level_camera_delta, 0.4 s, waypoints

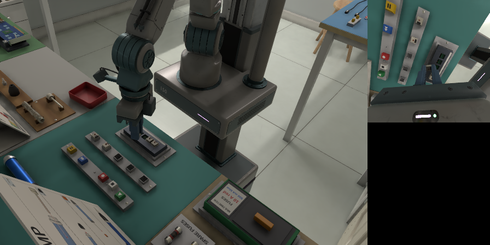R -82 549 555, -1 100 0, 27 0 96, 13. Camera 610, 5 67 74, 100 -7 0

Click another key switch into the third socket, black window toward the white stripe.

R517506519500553500493
